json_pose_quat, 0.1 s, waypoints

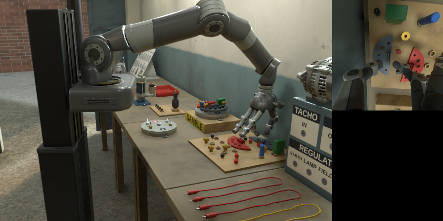R 698 157 871, 0 0 -100, -93 -36 0, 26, tips 0 -26 176, 30 125 157, 0 24 178, -30 119 162. Base. Camera 256 -1108 1353, 2 96 -29, 100 -3 -1
{"arm": {"position": [0.698, 0.157, 0.871], "rotation": [0.000, 0.823, -0.568, -0.001], "gripper": 0.026, "thumb": [0.000, -0.026, 0.176], "index": [0.030, 0.125, 0.157], "middle": [0.000, 0.024, 0.178], "ring": [-0.030, 0.119, 0.162]}, "base": [0.000, 0.000, 0.000]}

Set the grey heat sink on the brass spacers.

{"arm": {"position": [0.697, 0.157, 0.857], "gripper": 0.027, "ring": [-0.030, 0.124, 0.156]}}
